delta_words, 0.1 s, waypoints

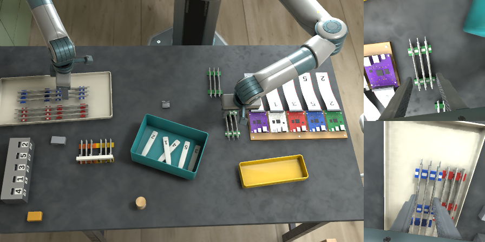R -370 1295 740, -17 99 -2, 10 0 -99, 38. L 262 1291 659, -2 99 17, -100 0 -7, 54. Base. Camera 1349, 5 90 44, 100 -6 0

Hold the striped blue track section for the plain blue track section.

R down 20 near 1 tipaway 0 close 10 L right 1 down 28 tipaway 0 close 4 B500500500
